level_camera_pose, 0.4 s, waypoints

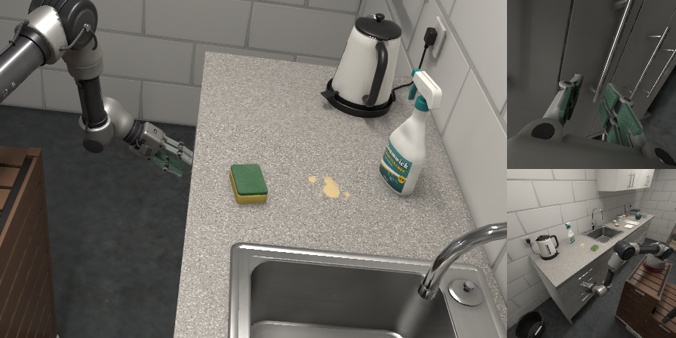R -42 1111 1376, 85 52 1, -52 85 -1, 40. Camera 1186, 9 62 78, 99 -14 0
R489778594585552501448585499040

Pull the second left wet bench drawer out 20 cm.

R488781586585553500447585500040
